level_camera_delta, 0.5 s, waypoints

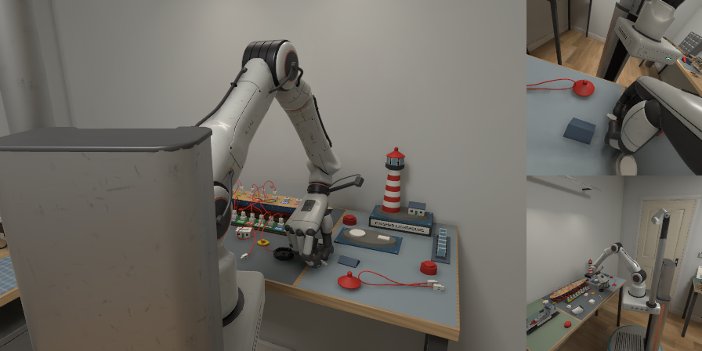R 149 533 906, 17 98 -13, -64 1 -77, 5, tips 24 48 154, 25 85 157, 9 62 105, -14 57 94, -30 55 84. Base. Camera 534, -1 29 96, 100 2 0

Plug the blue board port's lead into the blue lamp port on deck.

R501505499499499499499t500502501i500498500m500500501r500501499l500500500 B500500500
